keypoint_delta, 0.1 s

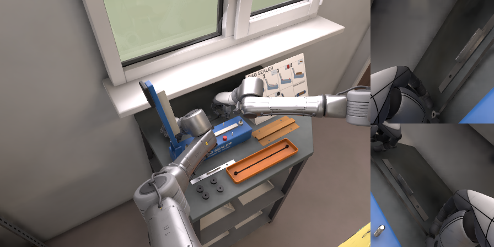R 116 766 747, 0 100 7, -79 -5 62, 0, tips 18 38 122, 19 62 123, 7 47 72, -11 44 65. L -105 780 631, -36 92 -12, 46 7 -88, 9, tips 17 -33 122, 18 -69 124, 7 -47 79, -11 -43 71. Base. Camera 1506, -4 73 68, 100 5 0

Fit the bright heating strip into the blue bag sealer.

R489481494517497508517498508t500503499i500497499m500500501r500500500 L500503499502500497498499505t500502501i500500500m500500500r500500500 B500500500
